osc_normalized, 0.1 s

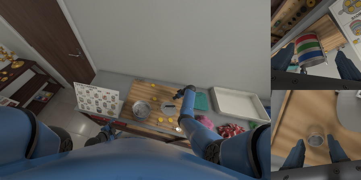R 586 -392 57, 20 12 -97, -52 85 0, 52. L 233 147 195, 59 -32 -74, 76 52 38, 94. Base. Camera 100 4 894, 55 4 -84, 7 -100 0

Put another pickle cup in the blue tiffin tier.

[0.000, 0.000, -0.032, 0.000, 0.000, 0.000, -0.10, 0.000, 0.000, 0.000, 0.000, 0.000, 0.000, -1.00, 0.000, 0.000, 0.000]
